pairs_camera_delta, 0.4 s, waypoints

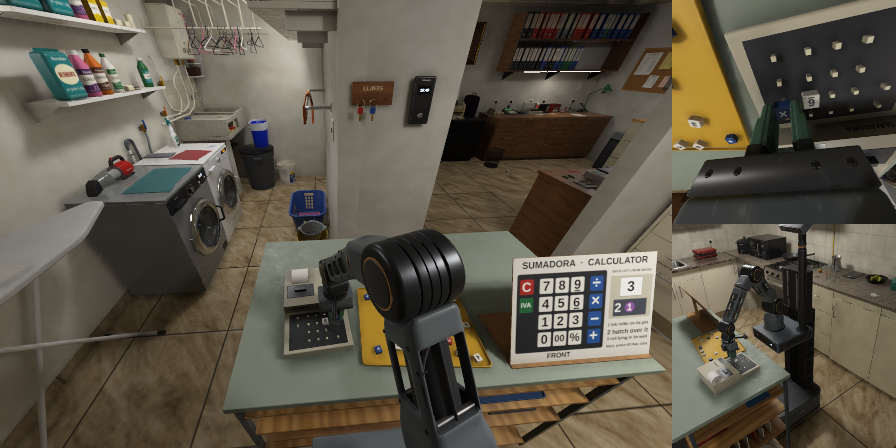R -1 275 720, 1 82 57, -99 9 -12, 18. Base. Camera 702, 0 -82 -57

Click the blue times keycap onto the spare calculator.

position x=+0 y=+15 z=+9 grip=-18 | base forward=+0 left=+0 turn_left=+0.0
